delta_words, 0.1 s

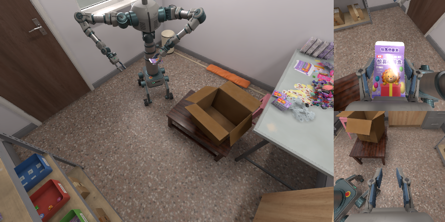R -429 873 1075, 66 57 -48, -59 0 -81, 37. L -123 859 1178, -70 64 -31, -42 -2 91, 71. Base. Camera 1682, -1 83 56, 100 1 0

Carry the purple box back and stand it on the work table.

R right 0 L right 0 close 5 B500504503
